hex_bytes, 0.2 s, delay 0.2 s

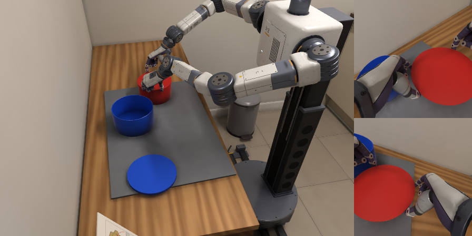R -126 822 1370, -1 95 -31, -100 0 3, 50, tips 10 2 124, 12 90 125, 6 44 67, -10 41 59, -22 41 54. L -132 822 1208, 0 95 31, 100 0 0, 51, tips 8 -1 124, 13 -90 125, 6 -44 67, -10 -41 60, -22 -40 54. Base. Camera 935, -1 64 77, 100 1 0

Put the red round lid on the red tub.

76F8057D38008008007857FC7BA7FA7F58527F580080083E8027FA8327FE7F681F76B7FF7CF80080080077D8048527F27FF7AF7F980080084880180F8257FD7FA80C800800800
